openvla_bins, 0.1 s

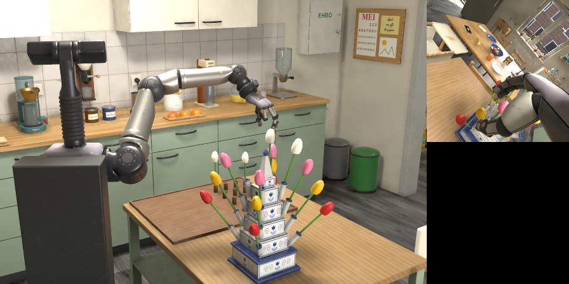R 183 -61 1672, 16 94 28, 67 10 -73, 50, tips 13 8 104, 20 71 106, 5 71 106, -8 34 55. Base. Camera 833, -1 -96 -28

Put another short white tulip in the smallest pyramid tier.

127 130 150 135 121 122 159 128 128 128 128 128 128 128 128 128 128 128 128 128 128 128
